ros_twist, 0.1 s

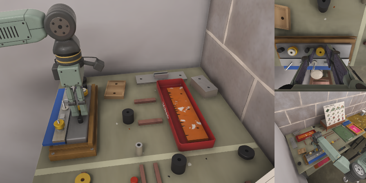R 754 -47 74, 0 0 -100, -82 -57 0, 36. Base. Camera 391 -442 484, 71 39 -59, 47 -88 -3

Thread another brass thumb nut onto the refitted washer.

twist: {linear: {x: 0.000, y: 0.000, z: 0.000}, angular: {x: 0.00, y: 0.00, z: 0.00}}
gripper: {position: 0.015}
cmd_vel: {linear: {x: 0.000, y: 0.000}, angular: {z: 0.00}}
